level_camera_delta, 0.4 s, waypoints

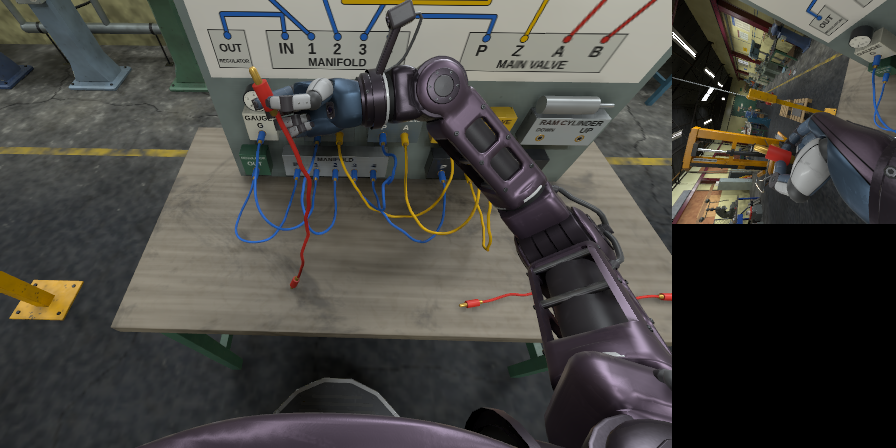R -82 192 281, -74 -25 -63, -66 44 61, 4, tips 15 26 90, 15 47 94, 6 38 52, -9 36 46, -19 35 42. Base. Head 2 56. Camera 1444, 0 83 56, 100 0 0

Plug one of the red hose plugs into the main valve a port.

R499500500500500500496t501512494i504483489m500500500r500500500l501501500 B528397498
